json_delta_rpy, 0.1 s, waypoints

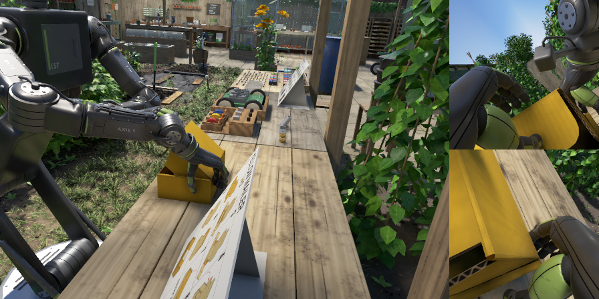R 607 -101 56, 4 5 -100, 64 76 6, 59, tips 15 10 124, 21 84 126, 4 84 125, -12 84 122, -27 85 109. L 481 -52 169, 78 4 -62, -62 -4 -79, 45, tips 15 -17 125, 21 -78 126, 4 -77 126, -13 -78 122, -28 -80 109. Base. Camera 865 -929 514, -23 90 -37, 96 26 5

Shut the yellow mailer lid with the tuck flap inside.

{"right": {"position": {"x": -0.2, "y": -0.4, "z": 0.0}, "rotation": {"roll": 0.0, "pitch": 0.0, "yaw": -0.5}, "thumb": {"thumb_x": 0.0, "thumb_y": 0.9, "thumb_z": -0.3}, "index": {"index_x": 0.3, "index_y": -2.1, "index_z": 0.3}, "middle": {"middle_x": 0.0, "middle_y": 0.2, "middle_z": 0.0}, "ring": {"ring_x": 0.0, "ring_y": 0.2, "ring_z": 0.0}, "little": {"little_x": 0.1, "little_y": 0.2, "little_z": 0.0}}, "left": {"position": {"x": 13.6, "y": 0.9, "z": -5.6}, "rotation": {"roll": -0.1, "pitch": -0.3, "yaw": -0.8}, "grip": 0.49, "thumb": {"thumb_x": 0.0, "thumb_y": 1.2, "thumb_z": -0.6}, "middle": {"middle_x": 0.0, "middle_y": 0.1, "middle_z": 0.2}, "ring": {"ring_x": 0.0, "ring_y": -0.1, "ring_z": 0.0}, "little": {"little_x": -0.1, "little_y": 0.3, "little_z": 0.2}}, "base": {"forward": 0.0, "left": 0.1, "turn_left": 0.0}}
